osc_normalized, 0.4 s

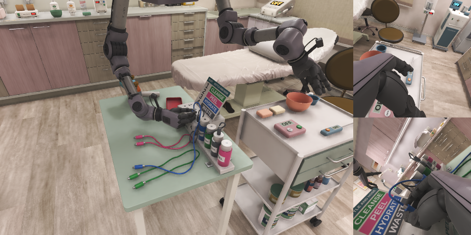R 334 -126 95, 25 97 0, 97 -25 0, 13, tips 16 32 124, 22 60 126, 5 60 125, -12 42 56, -28 40 51. L 695 177 263, 70 -7 -71, 15 -96 25, 96, tips 15 12 123, 26 -105 124, 5 -106 125, -16 -106 122, -40 -102 103. Base. Camera 947 -662 623, -67 49 -57, 59 81 0

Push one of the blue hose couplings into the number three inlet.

[-0.009, -0.136, 0.039, -0.084, 0.027, -0.014, 0.43, 0.001, -0.036, 0.008, 0.008, 0.050, 0.002, 0.000, 0.053, 0.003, -0.001, -0.013, 0.039, -0.001, -0.007, 0.025, 0.000, 0.000, 0.000, 0.000, 0.000, 0.000, -1.00, 0.000, 0.000, 0.000, 0.000, 0.000, 0.000, 0.000, 0.000, 0.000, 0.000, 0.000, 0.000, 0.000, 0.000, 0.000, 0.000, 0.000, 0.000]
